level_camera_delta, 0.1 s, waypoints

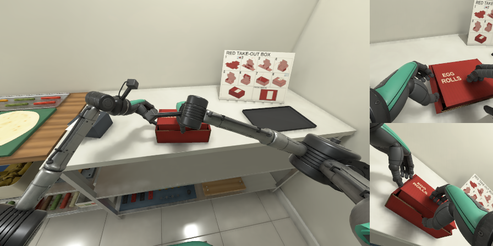R -6 339 381, -2 97 25, -11 -25 96, 56, tips 15 11 124, 21 83 125, 4 80 125, -12 77 122, -27 79 109. L -122 353 427, 61 79 3, 12 -6 -99, 45, tips 14 -17 124, 21 -76 125, 4 -76 126, -13 -77 122, -27 -79 110. Base. Head -8 35. Camera 445, 1 66 75, 100 -2 0

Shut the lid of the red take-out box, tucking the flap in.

R500500501500500500499t500499500i500500500m500498500r500500500l500500500 L501506500500498500499t500500501i499499500m500500500r500500500l500500500 B500501500
